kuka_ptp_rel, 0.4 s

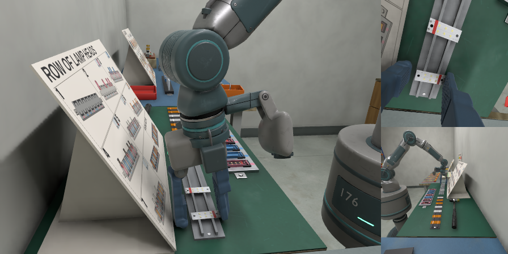R joints -2 40 92 4 59 -77, 579 28 21, -20 5 -98, -95 23 20, 54. Torso joints 76. Base. Camera 783 357 310, -39 -85 -35, -91 40 2

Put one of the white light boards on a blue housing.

PTP_REL {A1 0.08, A2 0.14, A3 -0.19, A4 -0.04, A5 0.12, A6 -0.05}
GRIP(43.8)
